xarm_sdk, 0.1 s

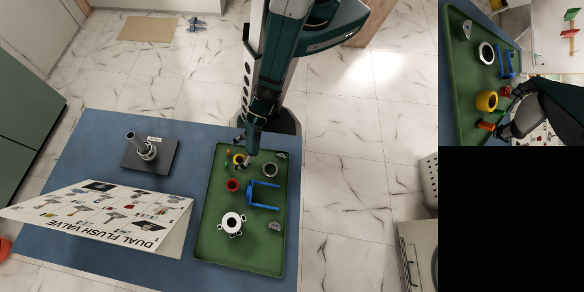R 335 -410 925, -16 -61 -78, 97 -25 0, 66, tips 15 6 125, 21 87 126, 4 87 125. Base. Camera 562 -524 1582, -39 10 -91, 41 91 -7
arm.set_servo_cartesian([335.0, -410.0, 924.7, -179.6, 38.7, 76.0])
arm.set_gripper_position(583)
arm.move_thumb(15.3, 6.2, 124.6)
arm.move_index(20.8, 87.1, 125.7)
arm.move_middle(3.6, 87.1, 125.1)
base.move(0.0, 0.0, 0.0)

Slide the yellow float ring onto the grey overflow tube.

arm.set_servo_cartesian([344.0, -397.0, 909.3, -179.9, 38.4, 77.2])
arm.set_gripper_position(587)
arm.move_thumb(15.3, 6.0, 124.5)
arm.move_index(20.8, 87.3, 125.7)
arm.move_middle(3.6, 87.3, 125.1)
